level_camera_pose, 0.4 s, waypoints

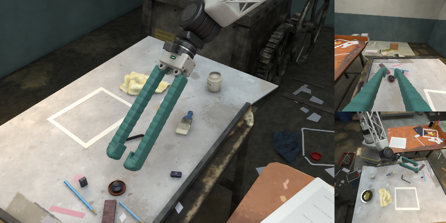R -135 682 646, -51 61 -60, -74 4 67, 41. Camera 793, -2 64 77, 100 3 0
R466671411449561440426504567041

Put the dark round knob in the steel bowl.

R461682408447561441426500567041
